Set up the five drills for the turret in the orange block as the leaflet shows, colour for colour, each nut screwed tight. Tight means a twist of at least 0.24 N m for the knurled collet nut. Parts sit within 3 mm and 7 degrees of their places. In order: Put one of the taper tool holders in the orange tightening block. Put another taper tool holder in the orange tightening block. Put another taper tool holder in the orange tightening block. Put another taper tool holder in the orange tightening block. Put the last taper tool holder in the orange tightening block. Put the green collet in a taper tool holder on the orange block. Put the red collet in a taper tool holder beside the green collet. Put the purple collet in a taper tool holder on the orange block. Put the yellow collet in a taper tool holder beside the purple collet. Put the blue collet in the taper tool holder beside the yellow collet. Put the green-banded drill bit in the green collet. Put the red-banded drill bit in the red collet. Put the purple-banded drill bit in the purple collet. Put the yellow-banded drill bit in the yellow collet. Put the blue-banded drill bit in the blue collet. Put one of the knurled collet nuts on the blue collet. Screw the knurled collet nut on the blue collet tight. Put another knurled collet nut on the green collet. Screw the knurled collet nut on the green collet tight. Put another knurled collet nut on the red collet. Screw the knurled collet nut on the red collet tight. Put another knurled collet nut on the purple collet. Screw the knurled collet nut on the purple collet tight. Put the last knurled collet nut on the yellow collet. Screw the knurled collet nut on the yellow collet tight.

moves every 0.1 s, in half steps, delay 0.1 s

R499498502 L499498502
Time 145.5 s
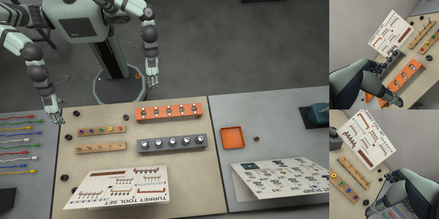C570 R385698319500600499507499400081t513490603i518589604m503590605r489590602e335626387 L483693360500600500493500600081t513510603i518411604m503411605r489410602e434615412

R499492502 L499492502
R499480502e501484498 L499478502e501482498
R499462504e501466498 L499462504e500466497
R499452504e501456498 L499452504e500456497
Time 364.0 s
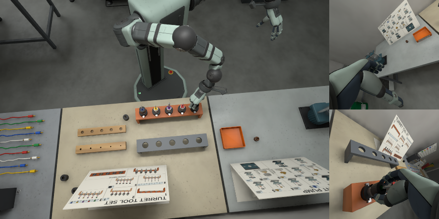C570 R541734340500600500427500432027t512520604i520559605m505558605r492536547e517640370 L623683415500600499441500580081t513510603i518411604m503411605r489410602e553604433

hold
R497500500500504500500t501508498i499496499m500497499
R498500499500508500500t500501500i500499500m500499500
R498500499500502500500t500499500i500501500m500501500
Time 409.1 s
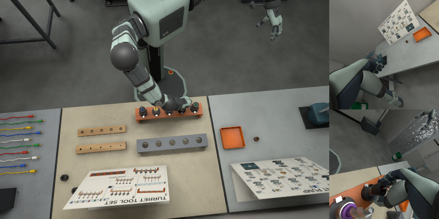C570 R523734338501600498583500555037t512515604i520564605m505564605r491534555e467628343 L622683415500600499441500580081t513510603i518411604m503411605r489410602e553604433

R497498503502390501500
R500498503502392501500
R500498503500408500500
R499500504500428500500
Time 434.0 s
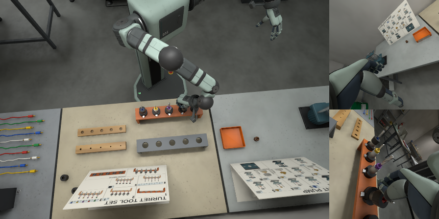C570 R523735338500600500419500559000t520544598i518548604m505545601r491536547e505646352 L622682415500600499441500580081t513510603i518411604m503411605r489410602e553604433

R499500502500500500500
hold
Rt498515489
Rt498514489i498486494
hold
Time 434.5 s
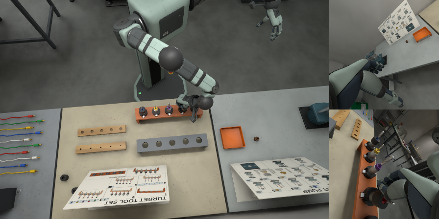C570 R522735338500600500419500559000t519544597i518548604m505543600r491536547e505646352 L623683415500600499441500580081t513510603i518411604m503411605r489410602e553604433

Rt498511491i499488495m499495498r500501499
Rt498504496i501492498m500499500r500501498
R499500502t497497500i502496499m500502501
Rt496490503i502501501m501505502r500501498
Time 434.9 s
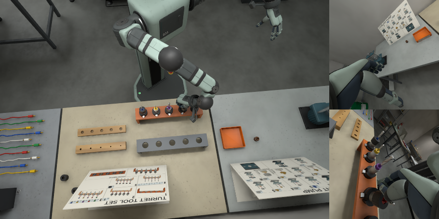C570 R522735338500600500419500559000t518543597i517548604m504544601r491537546e505646352 L622683415500600499441500580081t513510603i518411604m503411605r489410602e553604433

Rt496484505i502505502m500508503
Rt496487505i501503502m500505503r500500501
R500500503t496490505i501500501m500502502r500499503
Rr500499504
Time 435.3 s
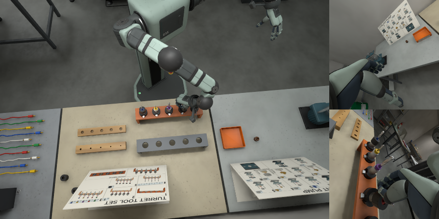C570 R522735338500600500419500559002t516537599i519551606m505551604r491537545e504645351 L622683415500600499441500580081t513510603i518411604m503411605r489410602e553604433

Rr500499504
Rt497494503r500499503
Ri500499499
R505502504t497490504i500503500m500504501r500499502
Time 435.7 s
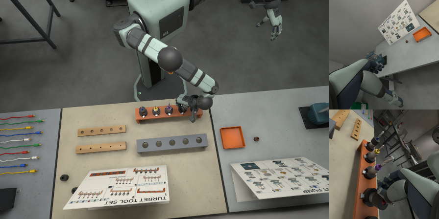C570 R522735338500600500419500559001t516536600i520550606m505550605r491535550e504645352 L622683415500600499441500580081t513510603i518411604m503411605r489410602e553604433

Rt496481504i501512501m500511501r500499503
Rt496475504i500518500m500517500r500499504
Rt495473503i500515499r500499504
Rt494469503m500508500
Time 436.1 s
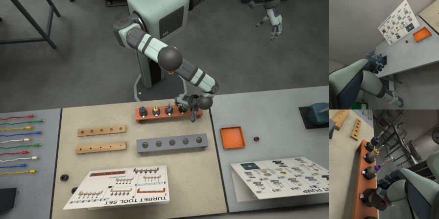C570 R522735338500600499419500559020t518530602i520563606m505563605r491534554e505645352 L622682415500600499441501580081t513510603i518411604m503411605r489410602e553604433

Rt492473500r500500501
Rt491478499i500501500
Rt498498500
Rt501507501
